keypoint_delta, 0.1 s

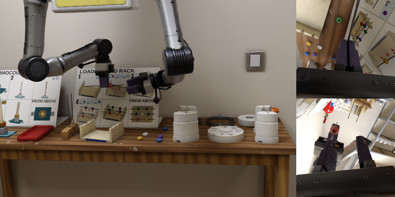R -93 313 1715, -96 22 15, -2 50 -87, 40. L -212 307 1758, 0 100 0, 11 0 99, 2. Base. Camera 1379, -1 21 98, 100 4 0

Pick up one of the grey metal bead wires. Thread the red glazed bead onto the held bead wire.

R492469468521581492543573490 L500500499495500494506500504 B500500500
